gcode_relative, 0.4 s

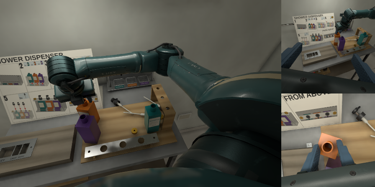R 506 -109 159, 38 -13 -92, -36 -93 -1, 37. L 262 330 405, 62 -72 -32, -79 -59 -18, 110. Base. Head -40 44. Camera 92 -53 538, 55 -46 -69, -64 -77 0

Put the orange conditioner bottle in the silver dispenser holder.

T1 G91 G1 X3.2 Y-1.2 Z-8.7
